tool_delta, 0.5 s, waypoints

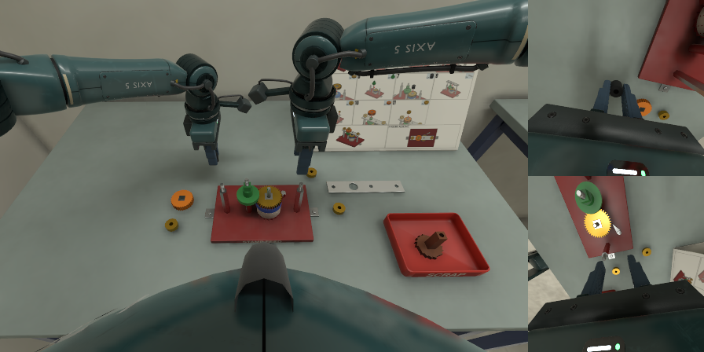R 72 359 345, -1 100 0, -2 0 100, 41. L -124 445 438, 0 100 0, 1 0 -100, 21. Base. Head 0 50. Camera 512, 0 77 64, 100 0 0

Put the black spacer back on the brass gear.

R372532579500499501509 L588581419500500499490 B500500500 E497498
